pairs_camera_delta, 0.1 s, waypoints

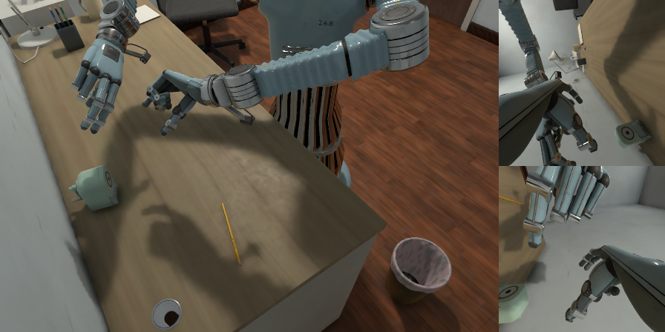R -342 -116 742, -58 78 25, 36 52 -78, 108, tips 16 26 126, 26 152 127, 7 152 127, -10 63 71, -21 61 63. L -215 -119 794, -70 71 12, 53 62 -58, 61, tips 16 -31 127, 16 -147 127, 7 -69 81, -9 -63 72, -20 -60 63. Camera 1487, -6 -64 -77

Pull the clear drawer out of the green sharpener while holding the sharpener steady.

R: position x=+0 y=+3 z=+4 rotation rx=-0.1 ry=+0.3 rz=+0.0 thumb thumb_x=+0 thumb_y=-1 thumb_z=+0 index index_x=+0 index_y=-1 index_z=+1 middle middle_x=+0 middle_y=-1 middle_z=+1 ring ring_x=+0 ring_y=+0 ring_z=+0 little little_x=+1 little_y=+0 little_z=+0 | L: position x=+0 y=+4 z=+4 rotation rx=+0.5 ry=-0.1 rz=-0.5 grip=-1 thumb thumb_x=+0 thumb_y=+0 thumb_z=+0 index index_x=+0 index_y=+0 index_z=+0 middle middle_x=+0 middle_y=-1 middle_z=+0 ring ring_x=+0 ring_y=+0 ring_z=-1 little little_x=+1 little_y=+0 little_z=-1
